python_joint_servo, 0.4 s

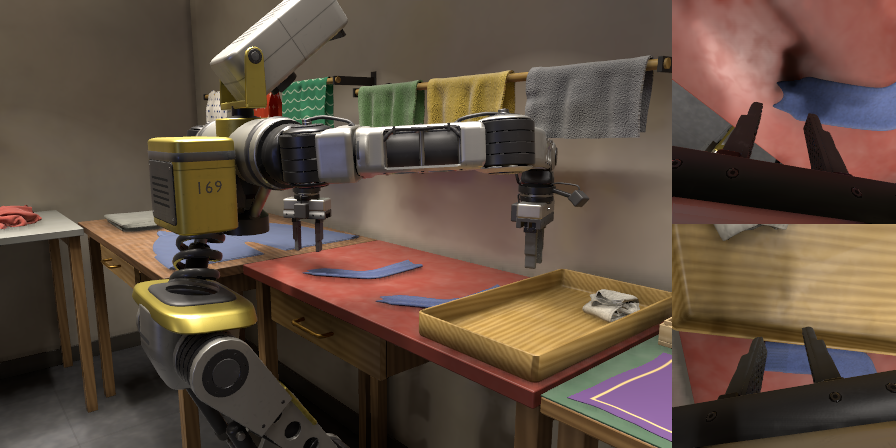R joints 95 49 -102 79 -85 83 -83, 520 -312 853, 0 0 -100, -93 -37 0, 39. L joints 80 55 -91 140 -100 89 -61, 281 170 831, 0 0 -100, 57 -82 0, 45. Torso joints 328. Base. Camera -410 -961 1130, 56 81 -18, 82 -57 -2
right.servo_j([1.657, 0.854, -1.774, 1.374, -1.490, 1.444, -1.442])
right.gripper.move(0.039)
left.servo_j([1.401, 0.961, -1.582, 2.436, -1.753, 1.548, -1.057])
left.gripper.move(0.045)
torso.move(0.328)
base.move(0.000, 0.000, 0.000)

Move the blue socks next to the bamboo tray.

right.servo_j([1.643, 0.742, -1.783, 1.460, -1.498, 1.415, -1.149])
left.servo_j([1.387, 0.954, -1.592, 2.423, -1.774, 1.538, -1.062])
torso.move(0.326)
